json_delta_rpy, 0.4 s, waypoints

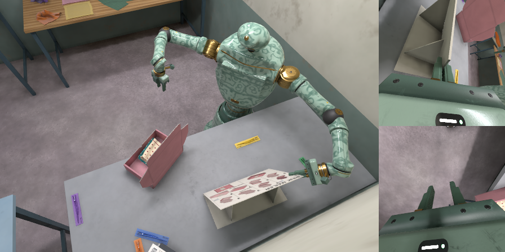R 396 -430 983, 0 -1 -100, 25 97 -1, 39. L 580 451 1010, 39 -74 -55, -55 -67 51, 3. Base. Camera 1170 205 2039, -48 -26 -84, -50 87 1

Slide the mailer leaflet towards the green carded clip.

{"right": {"position": {"x": 0.2, "y": 0.3, "z": 0.1}, "rotation": {"roll": 0.0, "pitch": -0.2, "yaw": 0.5}}, "left": {"position": {"x": -0.4, "y": 0.7, "z": 0.9}, "rotation": {"roll": -0.5, "pitch": 0.0, "yaw": 0.4}, "grip": 0.13}, "base": {"forward": -0.2, "left": 0.3, "turn_left": 0.0}}
